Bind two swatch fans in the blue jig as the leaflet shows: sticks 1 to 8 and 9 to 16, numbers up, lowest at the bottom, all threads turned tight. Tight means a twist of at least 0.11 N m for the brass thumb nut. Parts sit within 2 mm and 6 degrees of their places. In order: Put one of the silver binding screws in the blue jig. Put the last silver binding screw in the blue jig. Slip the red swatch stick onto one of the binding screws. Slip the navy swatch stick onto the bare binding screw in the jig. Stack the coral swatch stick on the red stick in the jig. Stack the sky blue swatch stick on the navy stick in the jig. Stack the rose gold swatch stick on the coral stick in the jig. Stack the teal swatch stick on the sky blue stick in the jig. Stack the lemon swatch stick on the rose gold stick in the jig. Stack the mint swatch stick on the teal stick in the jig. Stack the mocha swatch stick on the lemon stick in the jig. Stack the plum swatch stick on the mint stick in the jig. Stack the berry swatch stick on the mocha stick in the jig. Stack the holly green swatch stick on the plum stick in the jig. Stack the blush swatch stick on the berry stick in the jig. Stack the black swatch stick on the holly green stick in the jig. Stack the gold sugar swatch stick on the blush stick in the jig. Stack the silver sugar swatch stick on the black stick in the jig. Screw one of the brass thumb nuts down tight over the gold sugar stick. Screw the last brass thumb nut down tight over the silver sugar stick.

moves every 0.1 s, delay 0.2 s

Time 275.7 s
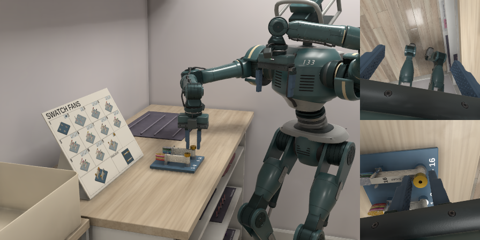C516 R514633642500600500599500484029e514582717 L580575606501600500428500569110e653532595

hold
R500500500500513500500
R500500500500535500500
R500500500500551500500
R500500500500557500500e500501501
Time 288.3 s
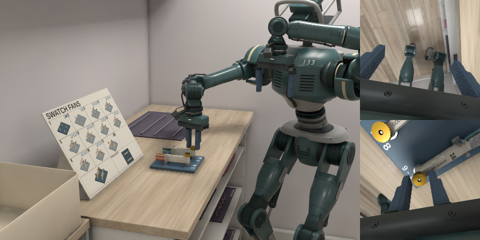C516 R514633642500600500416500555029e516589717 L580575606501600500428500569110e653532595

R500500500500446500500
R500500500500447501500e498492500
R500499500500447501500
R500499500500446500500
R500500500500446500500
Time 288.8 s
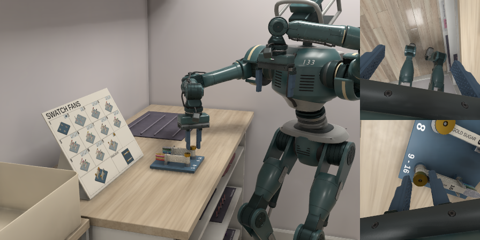C516 R514633642500600500407500462029e515587717 L580575606501600500428500569110e653531595

R499500500500447500500
R500500500500446500500
R500500500500446500500
R500500500500446500500e498493502
R500500500500458500500
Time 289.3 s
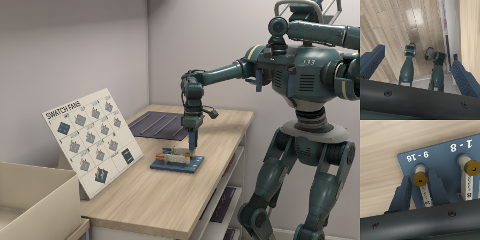C516 R514633642500600500479500402029e515585717 L580575606501600500428500569110e653531595

R500499500500479500500
R500500500500494500500
R500500500
R500500500500500500471
hold
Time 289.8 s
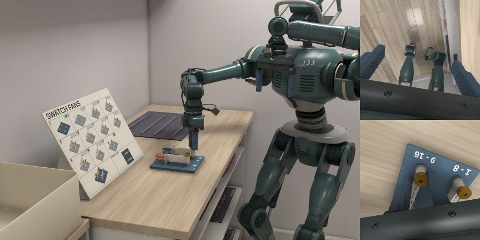C516 R514633642500600500527500404029e514583717 L580575606501600500428500569110e653532595

hold
hold
R500500500500495500500
R500500500500486500500
R500501500500484500500
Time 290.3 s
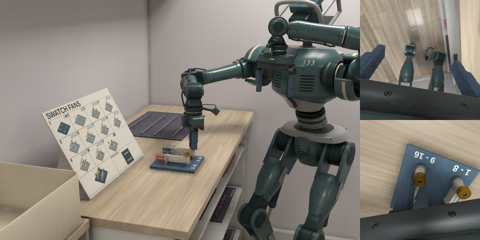C516 R514633642500600500528500404020e514583717 L580575606501600500428500569110e653532595

R500503500500491500500
R500504500500509500500
R500504500500532500500
R500504500500549500500
R500504501500555500500
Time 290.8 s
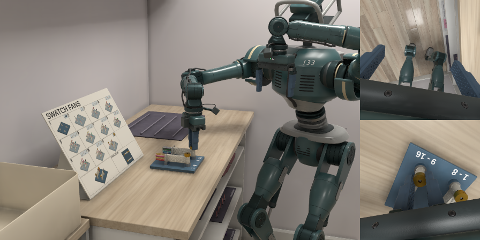C516 R514633642500600500533500405020e514583717 L580575606501600500428500569110e653532595

R500504501500556500500e501504499
R500504501500556500500e501504499
R500504501501556500500e501503499
R499504501501555499500
R499504501500555499500
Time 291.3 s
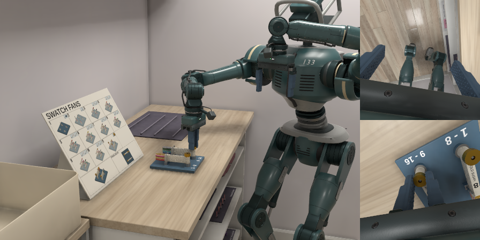C516 R514633642499600499441499419020e515585717 L580575606500600500428500569110e653531595

R500504501500556500500
R500503501501556500500
R500503501501556500500
R500504501501556500500e501503499
R500504501501555500500
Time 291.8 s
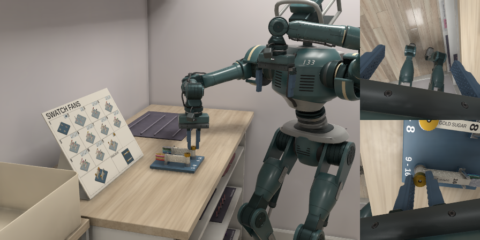C516 R514633642500600499400500505020e515588717 L580575606501600500428500569110e653532595

R500503501500551499500
R500503501500543500500
R500503501501537500500
R500503501501535500500
R500503501501535499500
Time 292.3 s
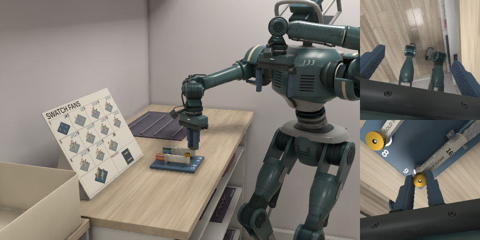C516 R514633642500600499439500579020e516590717 L580575606501600500428500569110e653532595

R500503501500534500500
R501503501500534500500
R501503501500534500500e501503500
R501503501501527499500
R501503501501514499500
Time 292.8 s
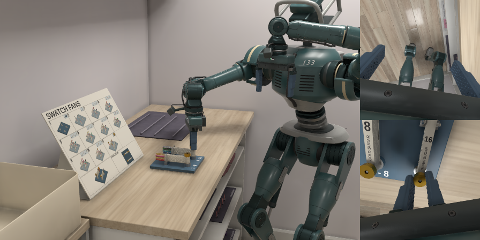C516 R514633642499600499495501600020e517593716 L580575606501600500428500569110e653532595

hold
hold
R501503501500523500500
R501503501500541500500
R501503501501533499500
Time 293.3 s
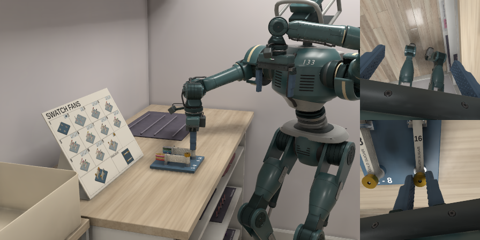C516 R514633642500600500514501599020e517593716 L580575606501600500428500569110e653531595

R500503501501515499500
hold
hold
R500500500500500500500
hold
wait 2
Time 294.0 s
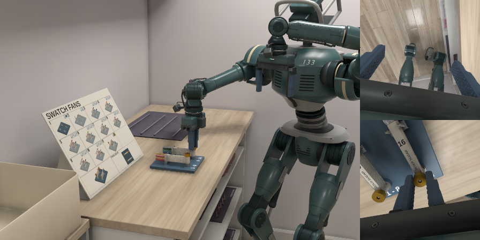C516 R514633642500600500549500587020e518595716 L580575606501600500428500569110e653531595

R500500500500500500510
hold
hold
hold
R500500500500500500504
R500493500500501500500
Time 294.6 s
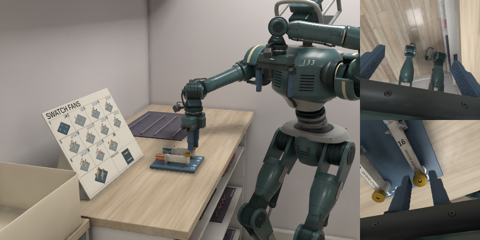C516 R514633642500600500549500587030e518595716 L580575606501600500428500569110e653531595

R500482501500501500506
R500469503e493479500
R499460507501500500508e489465505
R498461520e486462518
R498469534500501500507e485466534
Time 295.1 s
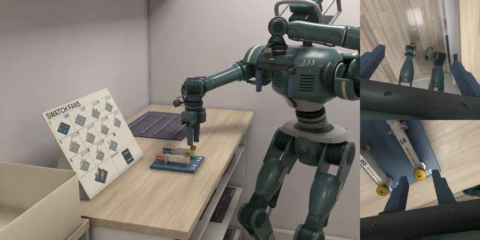C516 R514626643500600500550500587040e517591716 L580575606501600500428500569110e653532595

R497479545e487476545
R497484549500500499507e491486548
R498486550e495490548
R497486550501500499506e498486549
R497487548 Le500498499
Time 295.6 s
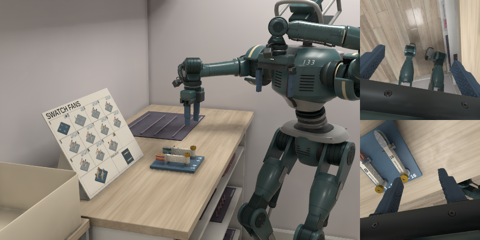C516 R513611660499600499550501587062e510576733 L580575606501600500428500569110e653532595

R497488545
R498490536
R499494526
R499496514
R499498505500500500503
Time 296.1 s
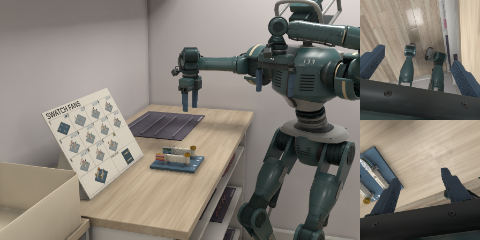C516 R512605684500600500550500587068e511570756 L580575606501600500428500569110e653532595

hold
hold
hold
hold
hold
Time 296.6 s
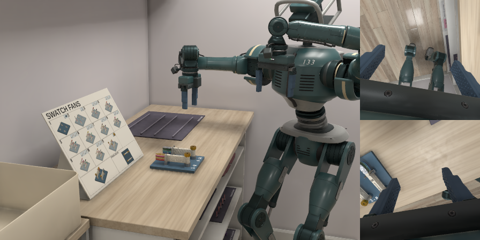C516 R511604687500600500550500587071e512570759 L580575606501600500428500569110e653532595

hold
hold
hold
hold
hold
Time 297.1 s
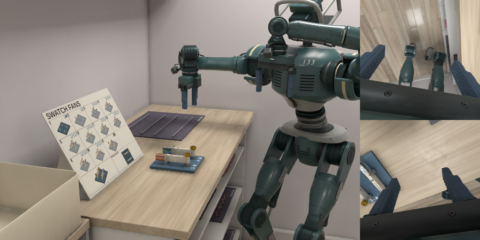C516 R511604687500600500550500587071e512570759 L580575606501600500428500569110e653532595

done
